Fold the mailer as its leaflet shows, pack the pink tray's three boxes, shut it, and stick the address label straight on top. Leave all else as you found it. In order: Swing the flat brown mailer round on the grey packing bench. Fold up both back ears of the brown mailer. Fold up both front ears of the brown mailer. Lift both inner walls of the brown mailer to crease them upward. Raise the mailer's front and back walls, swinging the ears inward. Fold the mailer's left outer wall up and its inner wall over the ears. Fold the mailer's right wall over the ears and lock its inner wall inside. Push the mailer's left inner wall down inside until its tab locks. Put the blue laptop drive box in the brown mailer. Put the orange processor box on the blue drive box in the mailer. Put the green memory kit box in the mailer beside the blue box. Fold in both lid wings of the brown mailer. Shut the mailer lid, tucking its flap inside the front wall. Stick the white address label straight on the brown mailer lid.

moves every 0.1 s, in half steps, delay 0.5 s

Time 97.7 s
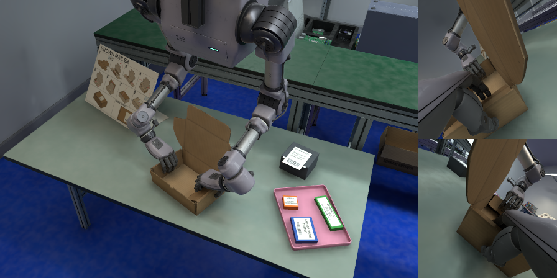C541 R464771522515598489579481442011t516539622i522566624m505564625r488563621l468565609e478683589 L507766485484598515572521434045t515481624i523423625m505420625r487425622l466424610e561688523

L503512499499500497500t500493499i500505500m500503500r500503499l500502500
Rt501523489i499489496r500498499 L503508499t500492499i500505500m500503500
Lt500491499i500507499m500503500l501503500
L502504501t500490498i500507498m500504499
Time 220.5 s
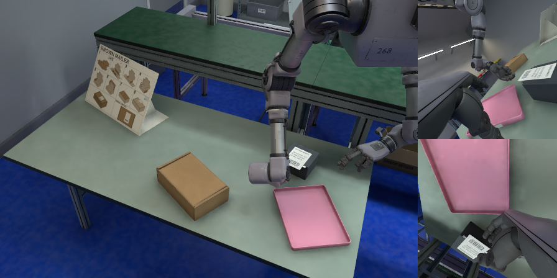C541 R579754503559505580498600496032t515523625i523570625m505571626r489540566l473538560e562661512 L637744496454587482581550532096t515512623i526394624m505394625r489460566l473462559e681641542

hold
Lr500500501
Lr500502513l501502506
Lr500490539l500499527
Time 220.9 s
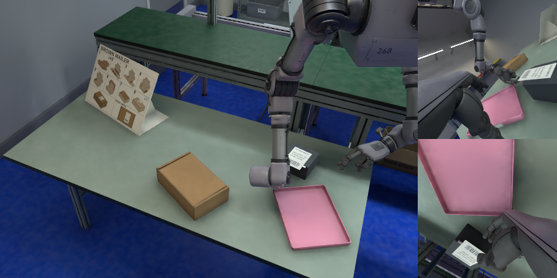C541 R580758505559505581497600496032t515523625i523570625m505571626r489540566l473538560e564662510 L637744496454587482581550532096t515512623i526394624m505394625r489460566l473462559e681641542

Lr497453554l496475547
Lr495436542l489443540
Lr496450519l488440519
Lr498477501
Lr499488498l496483494
Lt512495501r500499498
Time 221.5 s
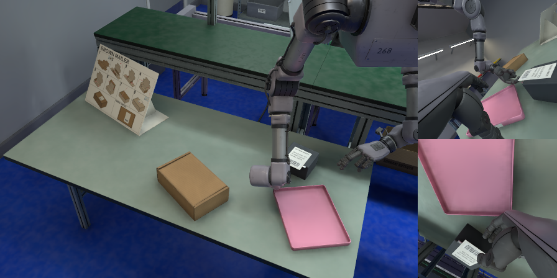C541 R580758505559506581497600495032t515523625i523570625m505571626r489540566l473538560e564662510 L637744496454587482581550532096t515512623i526394624m505394625r489460592l474465576e681641542

Lt514492501r500501499
Lt514484502r500503500
Lt514482500r500501500
Lt513481499r500501500
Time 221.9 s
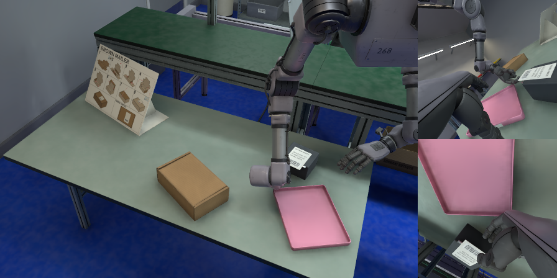C541 R580758505559506581497600495032t515523625i523570625m505571626r489540566l473538560e564662510 L637744496454587482581550532096t515512623i526394624m505394625r485402623l462405607e681641542

Lt512485497
Lt511491497
Lt511496496
Lt511498497
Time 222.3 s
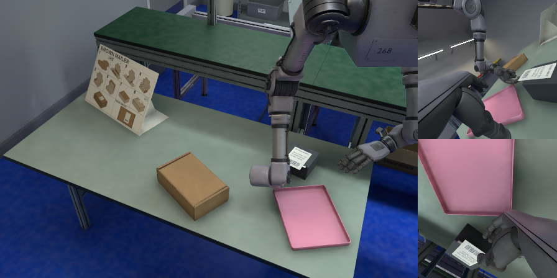C541 R580758505559506581497600496032t515523625i523570625m505571626r489540566l473538560e564662510 L637744496454587482581550532091t529501625i526394624m505394625r484400622l461399604e681641542

Lt511499496
Lt511499496
Lt511499496
Lt510499496
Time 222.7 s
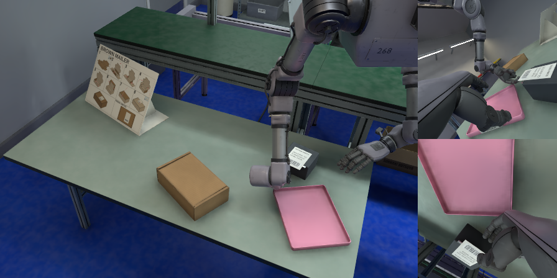C541 R580758505559506581497600495032t515523625i523570625m505571626r489540566l473538560e564662510 L637744496454587482581550532074t545483622i526394624m505394625r485401622l461399604e681641542

R502500501t500503500i500499500m500498500 Lt510498495
R509502510t500506500i500496500m500494500 Lt510498495
R516504522 Lt510498494
R523506532t500506500i500496500m500494500 Lt510498494
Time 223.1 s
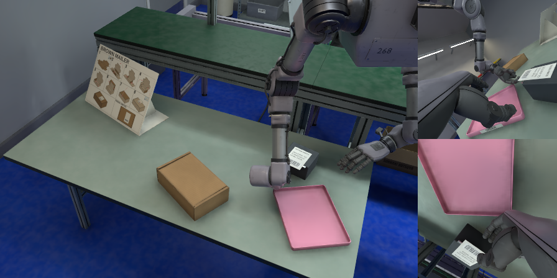C541 R580758505559506581497600495032t515523625i523570625m505571626r489540566l473538560e564662510 L637744496454587482581550532072t558481617i526394624m505394625r485401622l461399604e681641542

R527506534t500505500i500496500m500494500 Lt509498493
R523504528t500505500i500496500m500494500 Lt509498493
R515502520t500505500i500495500m500494500 Lt509497493
R509502510t500505500i500495500m500494500 Lt508497493
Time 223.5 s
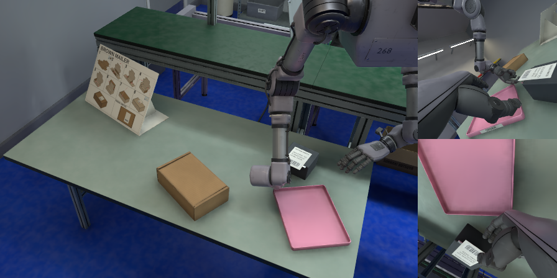C541 R581758507559506581497600495026t515527625i522568625m505567626r489540566l473538560e565662511 L637744496454587482581550532070t571480612i526394624m505394625r485401622l461399604e681641542

Rt500505500i500495500m500494500 Lt508497493
Rt500505500i500495500m500494500 Lt508497492
Rt499505500i500495500m500495500 Lt507497492
Rt499505500i500495500 Lt507496492
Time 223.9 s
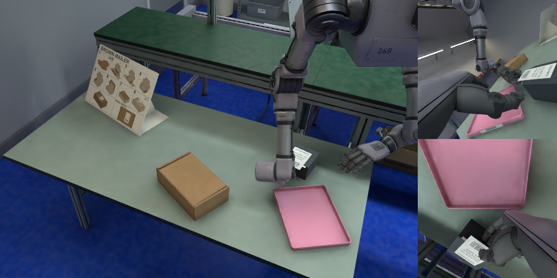C541 R586759513559505581497600496014t515533625i522563625m505560626r489540566l473538560e569661514 L637744496454587482581550532068t583477603i526394624m505394625r485401622l461399604e681641542

Rt500502499i500495500m500498499 Lt506496491
Rt500503499i500499500m500497499 Lt506496491
Rt501508497i500498499m500494497r500500499l500500499 Lt506496491
R497496497t501514495i500496498m500492496r500500497l500500497 Lt506496491
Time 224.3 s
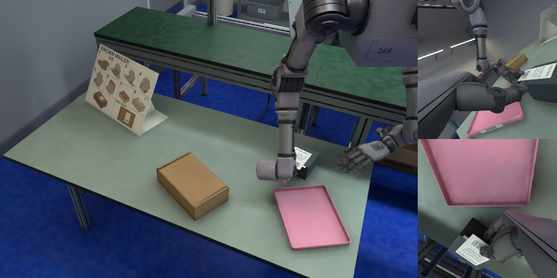C541 R587759514559506581497600496002t515539625i521558625m505553626r489540566l473538560e569660514 L637744496454587482581550532064t593473594i526394624m505394625r485401622l461399604e681641542

R494492493t502516494i500495497m500491495 Lt505496491
R491482490r500500497 Lt505495491
R489470486i500494498r500500497l500500498 Lt504495490
R491448490l500500498 Lt504495490
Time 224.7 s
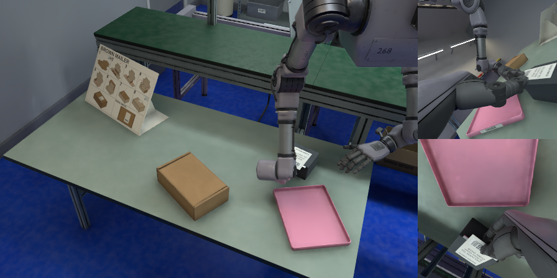C541 R587759514559506581497600495000t515540625i521553625m505552626r489540566l473538560e569660514 L637744496454587482581550532059t601468583i526394624m505394625r485401622l461399604e681641542

R493428490r500500497l500500498 Lt503495490
R493422490i499493497r500500497l500500498 Lt503495490
R494430493 Lt502495490
R497458497r500501497l500501498
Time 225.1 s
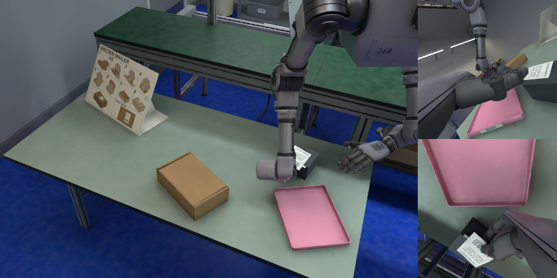C541 R585756512559506581497600495000t515542624i521554625m505551625r489540563l473538557e568659517 L637744496454587482581550532054t608463572i526394624m505394625r485401622l461399604e681641542

R498486499 Lt501498496
R501498498
Rr500501499l500501498
hold
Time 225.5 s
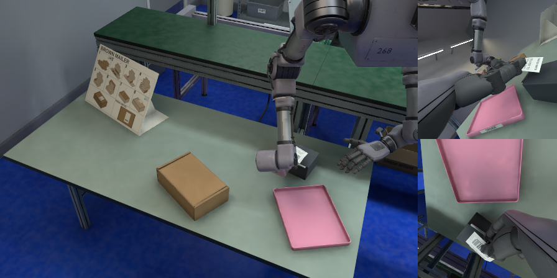C541 R584742510558506581496600495000t515542624i521553625m505551625r489540559l473538554e565651526 L637744496454587482581550532048t612457560i526394624m505394625r485401622l461399604e681641542

hold
R513502501500510500500r500501499l500501499 L499506502497504507500
R527504503497522501500 L499512502495510515500
R542504503495532502500 L510516493490514524500
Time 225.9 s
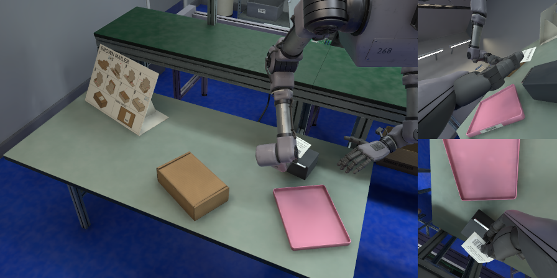C541 R584738510559506581497600495000t515542624i521553625m505551625r488541557l473539553e564651527 L637744496454587482581550532045t613454554i526394624m505394625r485401622l461399604e681641542

R550502500495542502500 L519516487484514530500
R553500495495546502500 L536512472481510533500
R544498493497546501500 L546506461479506532500
R539496491499548502500 L544500460482502525500
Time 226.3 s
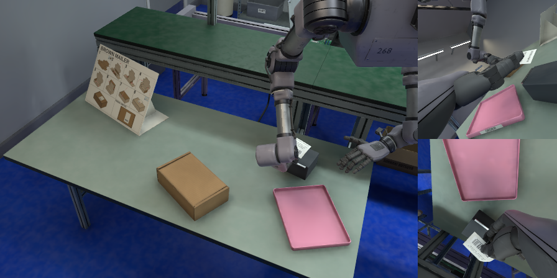C541 R586738510563506578496600495000t515542624i521553625m505551625r488542556l472540551e565650528 L637745497450585482579553529045t613454554i526394624m505394625r485401622l461399604e683644539

R533494490501546503500 L533498469486500516500
R523494493501538503500 L517498486492498508500
R516496494502528501500
R508498497502514501500
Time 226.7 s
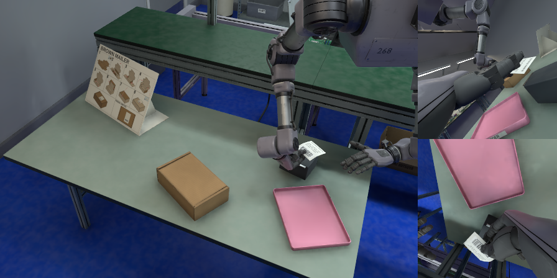C541 R597739509583509555493600494000t515542624i521553625m505551625r488543556l472540551e566644535 L641747492431569477567572515045t613454554i526394624m505394625r485401622l461399604e693656524

hold
hold
hold
hold
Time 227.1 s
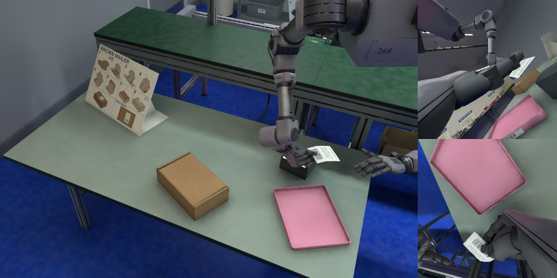C541 R604738505596510527490599497000t515542624i521553625m505551625r488543556l472540551e567639539 L647746487425559471559580509045t613454554i526394624m505394625r485401622l461399604e697660518

hold
hold
L497500501
hold
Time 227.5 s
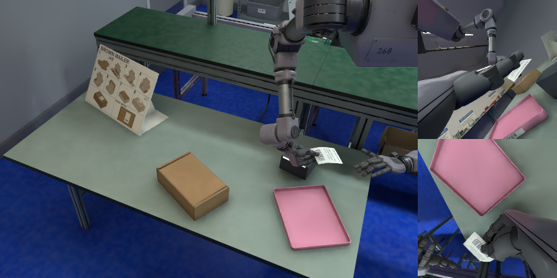C541 R604738505597511524490599498000t515542624i521553625m505551625r488543556l472540551e567638539 L647746487425559471559580509045t613454554i526394624m505394625r485401622l461399604e696660518

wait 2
B500499500
B499495502
B498488507
B497479512
B496470516
Rt501514495i499492497m500493497 B495462521
